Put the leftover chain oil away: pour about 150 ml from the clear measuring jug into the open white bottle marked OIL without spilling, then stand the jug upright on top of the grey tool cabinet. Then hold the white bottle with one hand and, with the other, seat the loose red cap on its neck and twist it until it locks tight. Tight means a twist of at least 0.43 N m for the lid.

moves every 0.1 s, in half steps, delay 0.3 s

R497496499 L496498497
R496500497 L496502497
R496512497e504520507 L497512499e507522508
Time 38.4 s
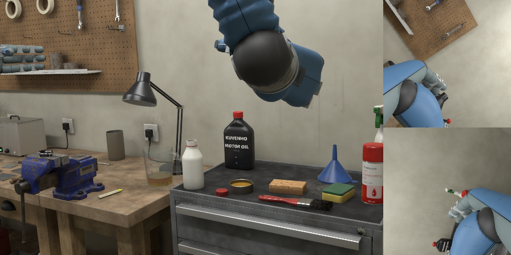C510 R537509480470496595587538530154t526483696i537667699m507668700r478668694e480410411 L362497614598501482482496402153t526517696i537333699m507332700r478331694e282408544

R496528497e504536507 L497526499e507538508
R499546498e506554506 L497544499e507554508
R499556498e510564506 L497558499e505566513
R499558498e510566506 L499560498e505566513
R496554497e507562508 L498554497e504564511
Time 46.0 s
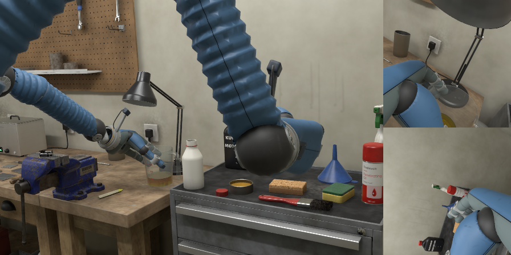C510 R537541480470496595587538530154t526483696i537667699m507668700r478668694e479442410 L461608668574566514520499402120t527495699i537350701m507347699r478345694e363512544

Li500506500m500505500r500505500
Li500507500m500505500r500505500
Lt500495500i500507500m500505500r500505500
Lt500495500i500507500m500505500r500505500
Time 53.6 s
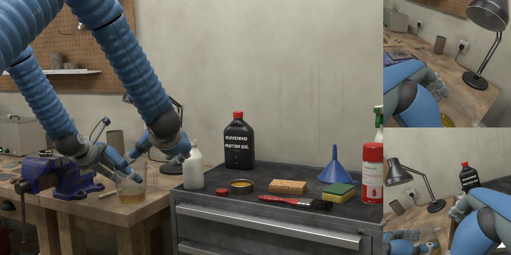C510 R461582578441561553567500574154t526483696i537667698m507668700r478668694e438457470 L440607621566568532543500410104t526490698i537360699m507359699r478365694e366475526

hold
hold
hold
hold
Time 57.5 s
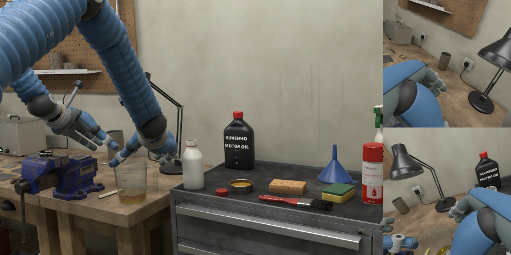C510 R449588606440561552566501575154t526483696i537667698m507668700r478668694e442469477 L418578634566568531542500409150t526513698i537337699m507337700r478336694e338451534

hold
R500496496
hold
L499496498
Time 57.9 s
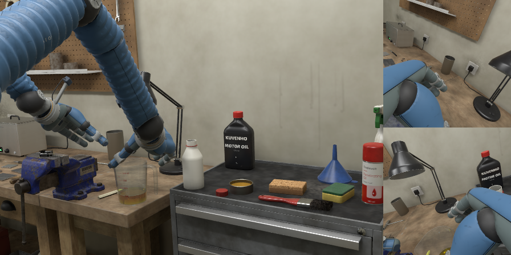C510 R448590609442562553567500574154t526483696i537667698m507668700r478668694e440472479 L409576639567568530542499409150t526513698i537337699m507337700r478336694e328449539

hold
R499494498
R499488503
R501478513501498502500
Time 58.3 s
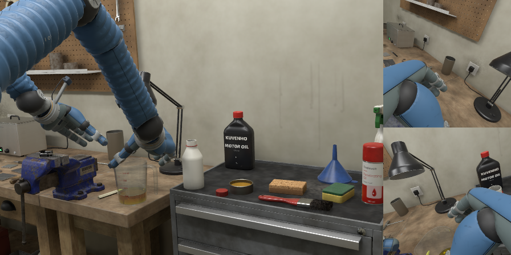C510 R448590609442562553567500574154t526483696i537667698m507668700r478668694e439471479 L409576639566568531543500410150t526513698i537337699m507337700r478336694e328449539

R503464526
R506454536
R507448537500498500500
R505458529502498499500
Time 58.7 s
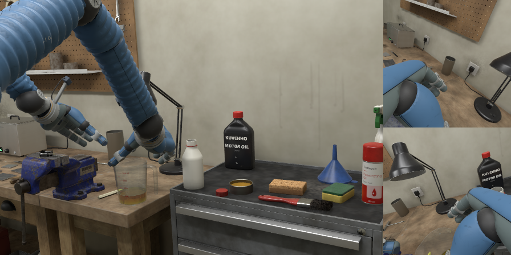C510 R448588610441562553567500574154t526483696i537667698m507668700r478668694e439471479 L409576639566568531543500410150t526513698i537337699m507337700r478336694e328449539

R503478517502498499500
R497510502
R490544494e499550526
R484566493e493560532
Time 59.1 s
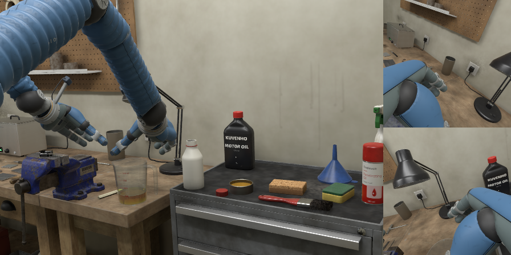C510 R449580617440562551565501576154t526483696i537667698m507668700r478668694e444471477 L409576639566568531543500410150t526513698i537337699m507337700r478336694e328449539

R480576497e491572537
R479570503
R481558504
R485544506t500507502i500493501m500492500r500493500
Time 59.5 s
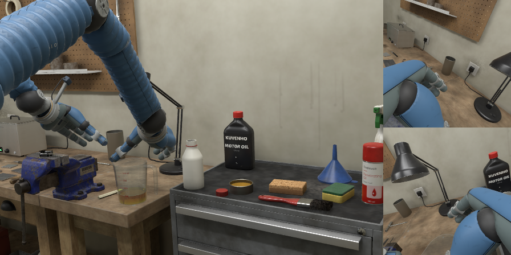C510 R447590617440561551565500576154t526483696i537667698m507668700r478668694e442477481 L409576639566568531543500410150t526513698i537337699m507337700r478336694e328449539

R488534507t500511502i500489501m500488500r500488500e520554512
R488532507t500511501i500493500m500488500r500488500e529554507
R490528506t500504500i500495500m500495500r500495500
R491528505i500499500m500499500r500498500
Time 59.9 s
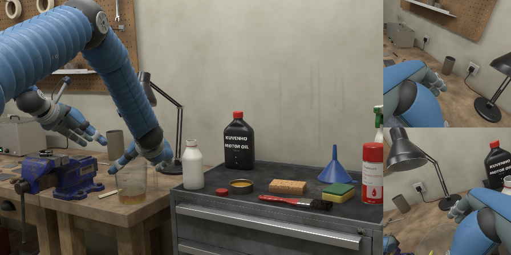C510 R444599619440561551565500576144t527489698i537659700m507660700r478661694e442485484 L409576639566568531543500410150t526513698i537337699m507337700r478336694e328449539

R490526506t500505501i500495501m500498500
R490522503t500502500i500499500m500499500
R494514501t500505501i500497501m500498500
R497506499t500499499i500501500m500501500
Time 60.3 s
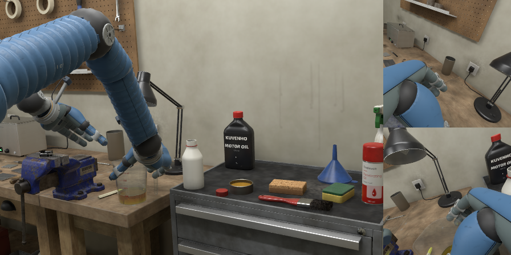C510 R443604620440561551565500576136t527494698i537655700m507655700r478655694e444489484 L409576639566568531543500410150t526513698i537337699m507337700r478336694e328449538

Rm500501500
hold
hold
Rt500506500i500497500m500495500r500495500
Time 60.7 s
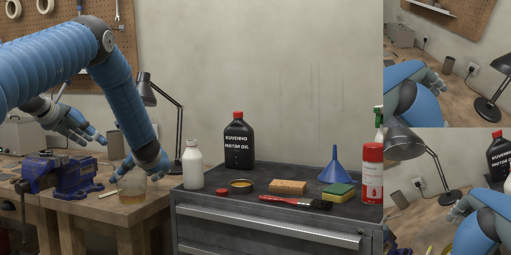C510 R442607621440561552565500576130t527498698i537653700m507654700r478655694e443492486 L409576639566568531543500410150t526513698i537337699m507337700r478336694e328449538

hold
Rt500506500i500497499m500495500r500495500
Rt499505500i500497499m500495500r500495500
Rt499500500i500496500m500495500r500495500
Ri500494500m500495500r500495500
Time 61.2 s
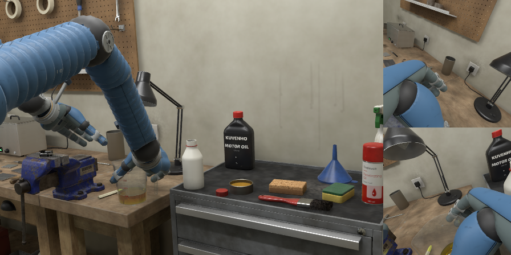C510 R442607622440561552566500576123t527502698i537651700m507650700r478651694e443492486 L409576639566568531543500410150t526513698i537337699m507337700r478336694e328449538

Rt500499500i500494500m500495500r500495500
Ri500495500m500495500r500495500
Ri500494500m500495500r500495500
Ri500494500m500495500r500495500
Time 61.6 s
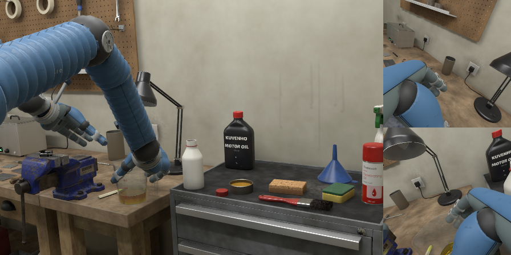C510 R442607622440561552566500576116t526503698i537644700m507644700r478644694e443492486 L409576639566568531543500410150t526513698i537337699m507337700r478336694e328449539

Ri500494500m500495500r500495500
Rt500506501i500497501m500499500r500495500
Rt501521501i500491500m500497499
Rt501534500i500485500m500493499
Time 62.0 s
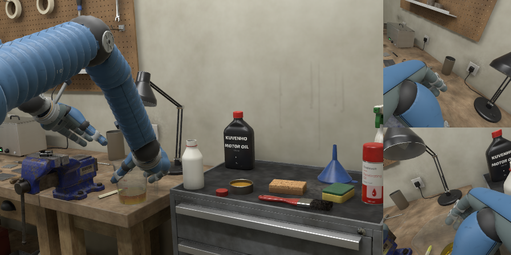C510 R442607622440561552566500576111t526502698i537639699m507639700r478638694e443492486 L409576639566568531543500410150t526513698i537337699m507337700r478336694e328449539

Rt501537499i500481499m500491499
Rt501536498i500479499m500489499
Rr500499500
Rt502535498
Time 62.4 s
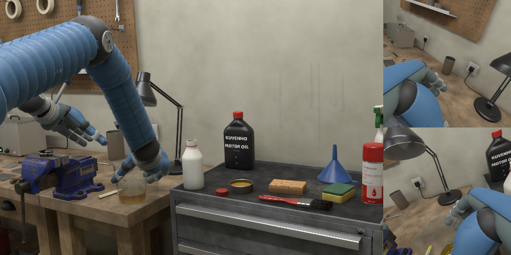C510 R442607621440561552566500576106t526506698i537638700m507638699r478634694e443492486 L409576639566568531543500410150t526513698i537337699m507337700r478336694e328449538

hold
hold
hold
hold
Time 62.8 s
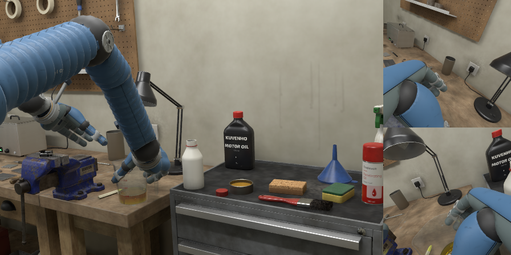C510 R442607621440561552566500576106t526507698i537638700m507638699r478633694e443492486 L409576639566568531543500410150t526513698i537337699m507337700r478336694e328449539

R499496494
hold
hold
R499490494 Lt500498500i500504500m500503500r500503500
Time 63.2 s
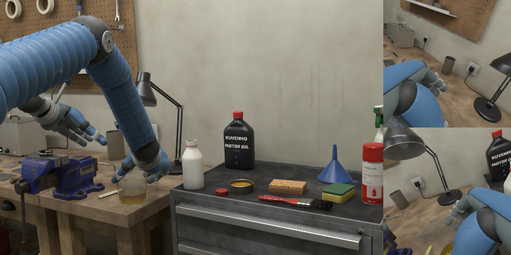C510 R442607621440561552566500576106t526507698i537638700m507638699r478633694e443492486 L409576639566568531543500410150t526513698i537337699m507337700r478336694e328449539

R500486491 Lt500489500i500513500m500512500r500511500
R500476484 Li500512500m500512500r500512500
R501466474 Li500511500m500512500r500512500
R506454458 Li500512500m500512500r500512500
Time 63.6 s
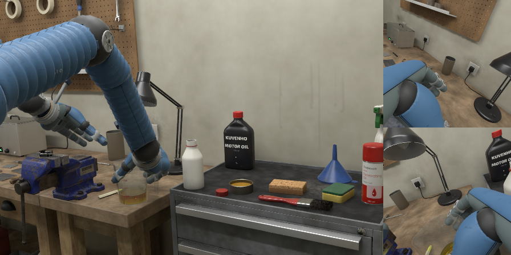C510 R442607621440562552566500576105t526507698i537638700m507638700r478633694e443492486 L409576639566568531543500410146t526512697i537341700m507339700r478338694e328449538

R512442443500500500500 Li500510500m500512500r500512500
R519434427500502500500e511436471 Lt500496498i500504500m500505500r500505500
R526428419498502501500e513428463 Lt500489500i500502500m500503500r500503500
R535424416498502501500 Lt500492500i500501500m500501500
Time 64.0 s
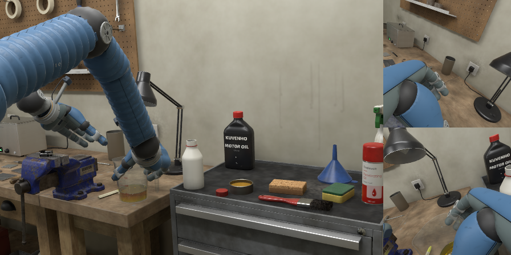C510 R444602617441562552566500575105t526507698i537638700m507638700r478633694e442483483 L409576639566568531543500410117t527501699i537359700m507357700r478356694e328449538

R545420420497502502500 Lt500493501i500506500m500504500
R552422429496502500500 Lt500497500i500501500m500501500r500501500
R556424441494504497500 Lt500492500i500504500m500502500
R562426451490504490500 Lt500482499i500508500m500504499
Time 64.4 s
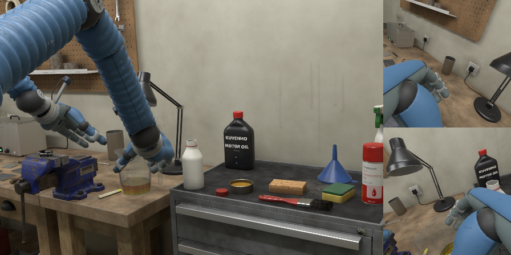C510 R450591604444562555569498572105t526507698i537638700m507638700r478633694e441468476 L409576639566568531543499410104t527492698i537362700m507362700r478361694e328449539

R564428459487504482500e507450459 Lt499500500i500498500m500499500
R569430468484504475500e495454466 L502496492502502499500t500506500i500494500
R573434475480504468500e485460474 L510494485501506497500t500509500
R578438484477504463500 L519494473501514497500
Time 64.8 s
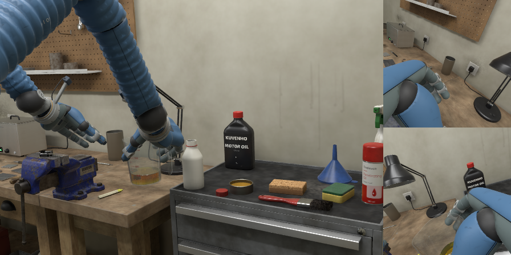C510 R459580595448565555572499569105t526507698i537638700m507638700r478633694e442458469 L409576639566568531543500410089t527482698i537368700m507365699r478361694e328449539

R582440491477504460500 L530494463502522495500
R581448498477506460500 L541494447502530492500
R580454503480506461500 L550494438501536490500
R579462511482506460500t504534499i499478499 L558492431502540487500
